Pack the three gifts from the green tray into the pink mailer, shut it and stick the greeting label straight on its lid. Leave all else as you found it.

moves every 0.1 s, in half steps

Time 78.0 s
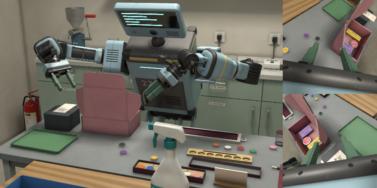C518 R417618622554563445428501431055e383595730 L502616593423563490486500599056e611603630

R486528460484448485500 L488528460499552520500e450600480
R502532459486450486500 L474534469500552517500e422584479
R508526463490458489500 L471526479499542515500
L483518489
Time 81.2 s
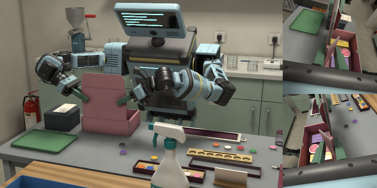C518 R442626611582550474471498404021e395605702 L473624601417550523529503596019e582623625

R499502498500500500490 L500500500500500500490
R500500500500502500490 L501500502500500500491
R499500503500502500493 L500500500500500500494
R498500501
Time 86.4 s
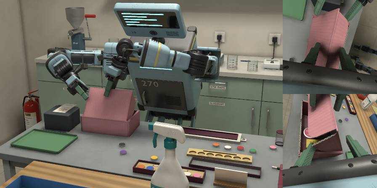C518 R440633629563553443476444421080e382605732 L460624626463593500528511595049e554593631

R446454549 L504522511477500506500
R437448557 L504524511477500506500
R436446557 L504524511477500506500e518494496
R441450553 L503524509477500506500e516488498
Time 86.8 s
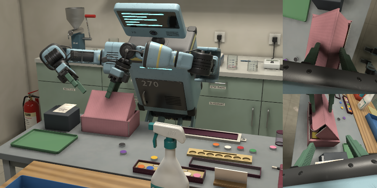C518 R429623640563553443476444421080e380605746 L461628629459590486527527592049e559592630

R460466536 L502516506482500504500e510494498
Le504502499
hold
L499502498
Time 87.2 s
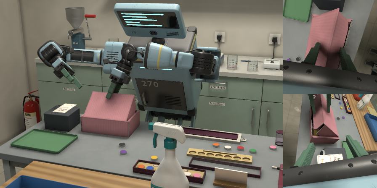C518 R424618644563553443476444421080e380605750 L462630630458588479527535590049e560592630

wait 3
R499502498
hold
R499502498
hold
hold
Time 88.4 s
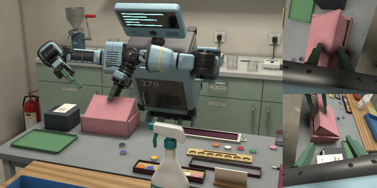C518 R424619644563553443476444421080e380605750 L462634630455584469526545585038e562592629

L503524509509500497500
L503524509519500493526e497508499
L505524515524500491500e499510498
L507526519527500492528e499518496
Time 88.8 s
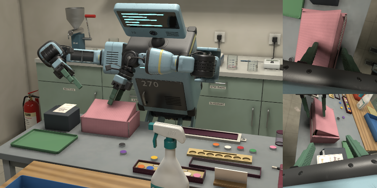C518 R424619644563553443476444421080e380605750 L463638633458589481528532591066e562594629

L502524512527500492500e494528496
L500520500527500492500e490528495
L499520496526500491500e491522499
L499516498523500492500e487518500
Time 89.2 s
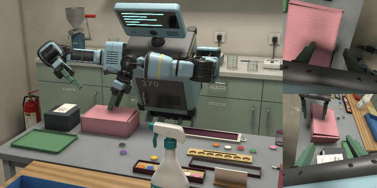C518 R424619644563553443476444421080e380605750 L464642634464593499529513595072e560599628

L500516500515500495500
L500516500509500497500
L500510500
hold
hold
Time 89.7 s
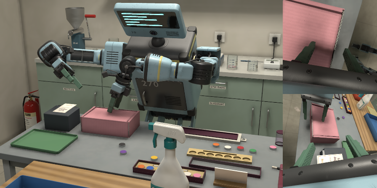C518 R424619644563553443476444421080e380605750 L464644634465594503529508595073e559602628

L500506500
L500502500
L500498500
L500494500
L500488500
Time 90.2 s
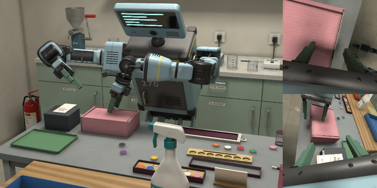C518 R424619644563553443476444421080e380605750 L464644634466594504529507595072e559602628

L500476500
L502448499
L508422497501500502497
L527416492499500504500e528460501
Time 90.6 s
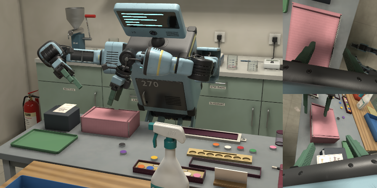C518 R424619644563553443476444421080e380605750 L464636633465594504529507595072e559597629

L550428486498500507500e553468494
L570452481500500511500e583488487
L582474479501502515500
L587486477501502515500
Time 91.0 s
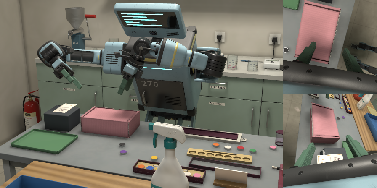C518 R424619644563553443476444421080e380605750 L476622630459591504529509595069e575594626

R497500503499502503482 L590486478498502513500
R483516523488510513500 L590490478498502513500
R468528546475516524500 L588490479500502513500e606522511
R459532557468520529500 L588488479500502513500e602518518
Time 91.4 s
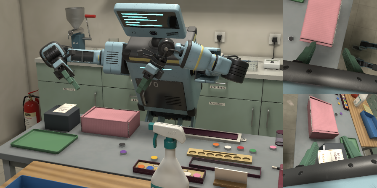C518 R420622648554553435476435428062e380607759 L497619625449586504529514595069e598599627

R458532560467522531500 L588488479500502513500e595520523
R459534557468522531500 L588490479500502513500e593524528
R462528554470520528500e519518559 L582488479500502513500e584522533
R476518534481512518500 L553494487
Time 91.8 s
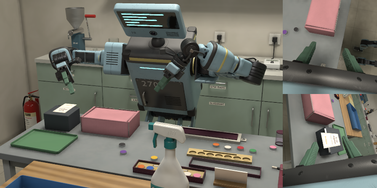C518 R412628661531545416484416449062e386614782 L516617621440580504529517594069e618604633

hold
L499500498500500500500
hold
R503506497500500500482
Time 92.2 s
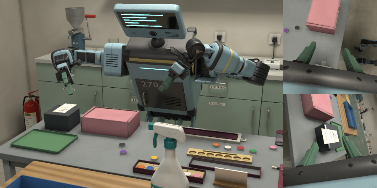C518 R410629662528542414485413452062e387614785 L518617620439579504529517594069e620604634

R515528476491498503500 L500500500
R522554449481494507500
R519554440481494507500
R508540444487498505500
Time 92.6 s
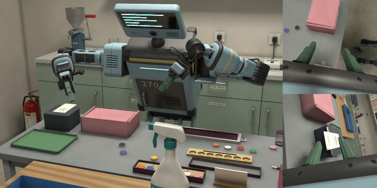C518 R414637655530536411489409460044e384614778 L519616620439580504529517594069e620604634

R497524456
R492514467
R493506481
hold
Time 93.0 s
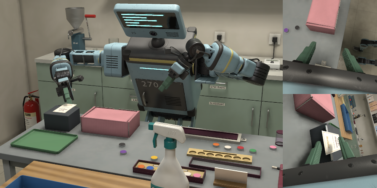C518 R413641646530532410490407463044e382614770 L518617620440580504529517594069e620604634

hold
R500500500500500500460
R500500500500500500460
R500500500500500500460
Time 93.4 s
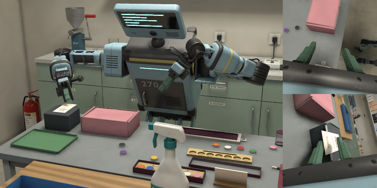C518 R413641646530532410490407463027e382614770 L518616620439580504529517594069e620604634

R500500500500500500473
hold
hold
R500500500
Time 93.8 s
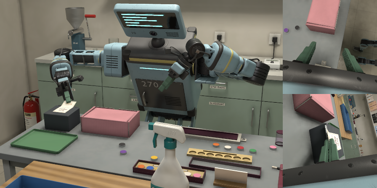C518 R413641646530532410490407464000e382614770 L518616620439580504529517594069e620604634

R500492500
R499482498
R499472496
R498468494
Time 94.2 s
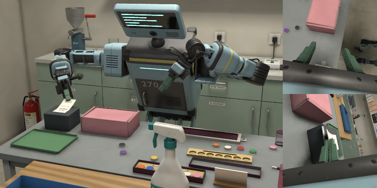C518 R413638646530532410490407463000e382613770 L518617620439580504529517594069e620604634

R497456491
R497446486e498486488
R503436480e496480478
R514434474
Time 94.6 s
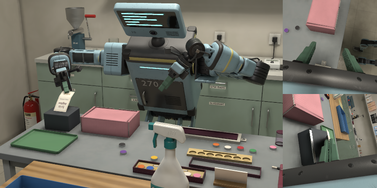C518 R413628643530532410490407463000e381611767 L518616620439580504529517594069e620604634

R543452465506500498500
R572474457513502495500
R587490454515502495500e499454413
R591498452513502495500 L495502498500500500460
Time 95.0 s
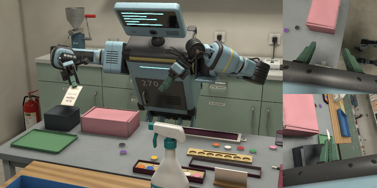C518 R426620634530538413488411456000e380604753 L518617620440580504529517594069e620604634

R592498454514502497500 L462510484508500504460
R593502456515502495500 L426520467515500505460
R589500453513500495500 L407528459517500507460
R590502455513500495500e531472402 L406528457518500508469
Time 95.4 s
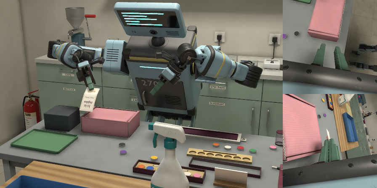C518 R446620624531546417485416448000e383595732 L505620614437577511528510595017e608606629

R593500456513502495500e539474401 L409526459518500508500
R588500460513502495500e542474410 L414524463517500507500
R553496475508500497500 L445512477510500505500
R516500492 L480506492
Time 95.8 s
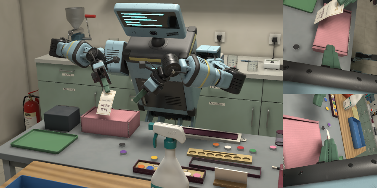C518 R462620616531553421483421441000e391590714 L489625607434572520529499596000e592610625

hold
hold
hold
hold
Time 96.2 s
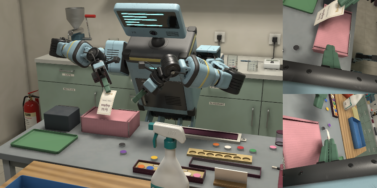C518 R462620616532553421482421441000e391590714 L489625607433572520529500596000e592611625

L501500497
hold
hold
hold
R506516511504500499500 L467512503
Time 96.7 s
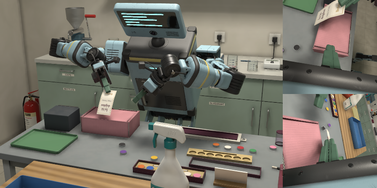C518 R463620616532553421482422441000e391590714 L488625606433572520528500596000e592611625

R510534522508500497500 L436522506
R509540531508502497500 L421528510
R508538535508502497500 L422526509e436500500
R512540534509500497500 L424526508
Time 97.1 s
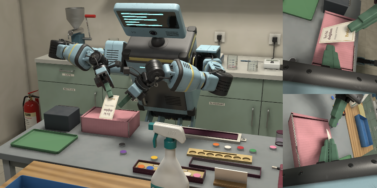C518 R465628623532557424480426436000e390592715 L472631608434572520529499596000e579612624

R511542530510498498500e494520502 L426526508498500501500
R507544521 L436534510
R503542514502500499500 L447536513
R503536509 L467534508
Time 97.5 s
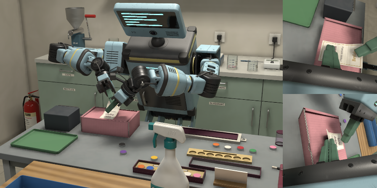C518 R466637628533559426480428433000e388596716 L459638610434572520529500596000e567614625

R503528508 L484530504
R501518504 L496528501
R503512501500500500512 L500524500
L500516500
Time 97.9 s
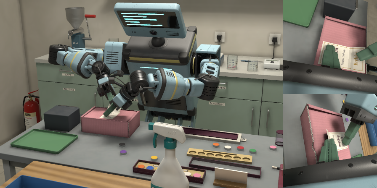C518 R466641628533559426480428434007e388599716 L458641610433571520529501596000e565617626

hold
hold
R500498500
R495494508
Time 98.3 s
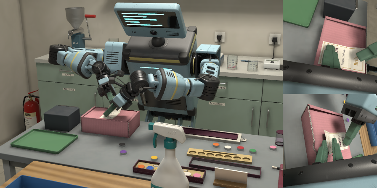C518 R467641629533559426480428433012e388599715 L458641610432571520529501596000e565617626

R492488520
R489482527
R483478530500500500540
R458476524500500500540e480498556
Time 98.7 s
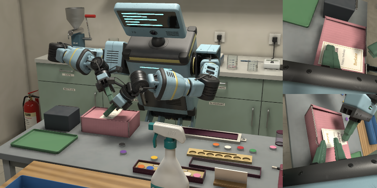C518 R464636635533559426480428434028e386597721 L458641610432571520529501596000e566617626

R430476519502498499540e476506575
R417472511502496495500
R417468506500492489500
R420464503502488487500
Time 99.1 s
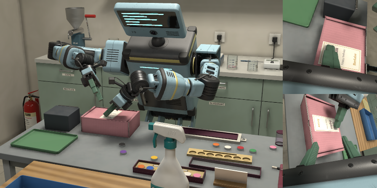C518 R446630637539558428479429432060e381598738 L458641610432571520529501596000e566617626

R422464503503486484500
R424462502503484484500
R430464502501484485500
R458476500500490489500
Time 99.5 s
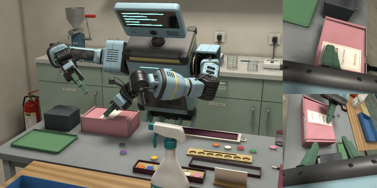C518 R431622638552553433478433429060e380601747 L458641610432571520529501596000e566617626

R485492499
hold
hold
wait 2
R499504498
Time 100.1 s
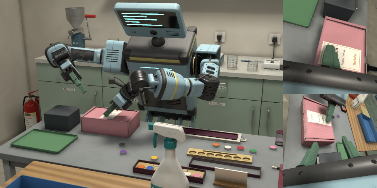C518 R430622638553553434478433429060e380602747 L458641610432571520529501596000e566617626

R499504496
hold
hold
hold
L500506500
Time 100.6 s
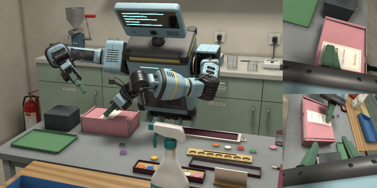C518 R430622637553553434478433429060e380602747 L458641610432571520529501596000e566617626

L501494502
L501480504e502480499
L504470511
R501498502 L512480532
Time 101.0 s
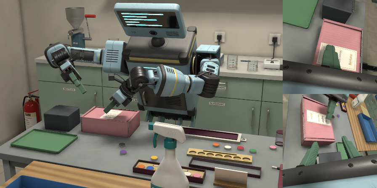C518 R430622637553553434478433429060e380602747 L458637612433572520529500596000e566614626

L516496550
L513512542
L507524521
L502528506
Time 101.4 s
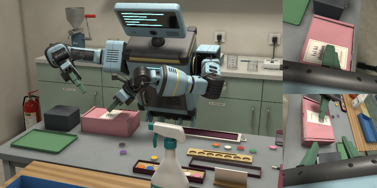C518 R430622637553553434478433429060e380602747 L461640619433572520529500596000e571616625

L501526502
L500516500
L500510500
L500502500
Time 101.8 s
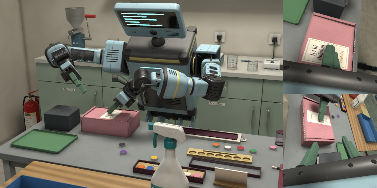C518 R430622638553553434478433429060e380602747 L461642620433571520529501596000e571617625

L500492500
L501478504e497480499
L504468511
L510480533
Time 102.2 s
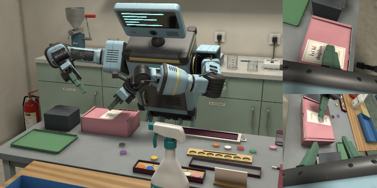C518 R430622637553553434478433429060e380602747 L461637621433572520529500596000e571614625

L516496550
L512512540
L507524521
L501530508
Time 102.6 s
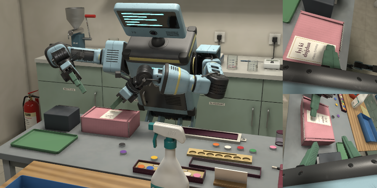C518 R430622637553553434478433429060e380602747 L463640629433572520529500596000e575615624

L501526502
L500516500
hold
L500506500
L500500500
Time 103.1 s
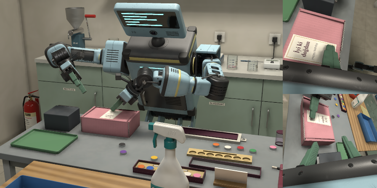C518 R430622638553553434478433429060e380602747 L463642629433571520529501596000e575617625

L500496500e502486499
L500492500e502484499
L502488499e500492500
L500484500
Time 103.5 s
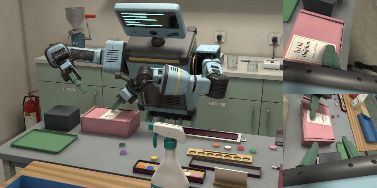C518 R430622637553553434478433429060e380602747 L463641629433572520529500596000e575615624

L500470500
L504454499
L519434493
L540424488500500500540
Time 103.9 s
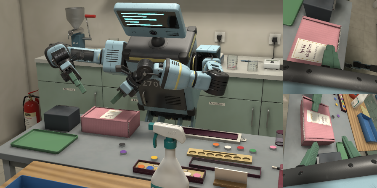C518 R430622637553553434478433429060e380602747 L465631628433572520529500596000e576611624

L563430481500500500540e549468499
L580450475500502500540e566478502
L590464472500502500540e576490504
L592472473500500500540e575498507
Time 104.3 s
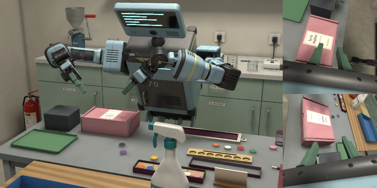C518 R430622637553553434478433429060e380602747 L481619623433572520529501596042e589606625

L595478474502500499528e579502512
L589478474
L556486484
hold
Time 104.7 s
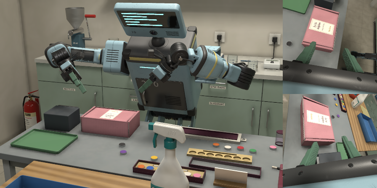C518 R431622637553553434478433429060e380602747 L499615619433572520529500596070e603606627

hold
hold
hold
hold
